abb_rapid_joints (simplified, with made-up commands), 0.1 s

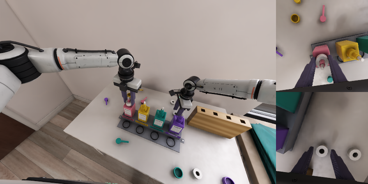R joints 90 33 -117 78 -84 63 -45, 528 -223 36, 0 1 -100, 100 -2 0, 53. L joints 97 24 -101 90 96 -81 -136, 486 91 168, 0 0 -100, -35 -94 0, 38. Torso joints 394. Base. Camera 151 8 586, 71 7 -70, 10 -100 0
T_ROB_R: MoveAbsJ [89.8,33.0,-117.4,78.0,-83.9,62.8,-45.1], v10, fine, tool0;
T_ROB_R: g_MoveTo 52.8;
T_ROB_L: MoveAbsJ [96.7,24.3,-101.3,89.7,96.1,-81.5,-136.0], v10, fine, tool0;
T_ROB_L: g_MoveTo 37.7;
Set_torso [393.9];
Set_base [0.0,0.0,0.0];

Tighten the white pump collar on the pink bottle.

T_ROB_R: MoveAbsJ [87.8,32.2,-117.6,76.4,-84.6,61.4,-45.4], v150, fine, tool0;
T_ROB_L: MoveAbsJ [96.6,24.4,-101.0,89.8,95.9,-81.6,-139.6], v20, fine, tool0;
T_ROB_L: g_MoveTo 32.2;
Set_base [-0.1,0.0,0.0];
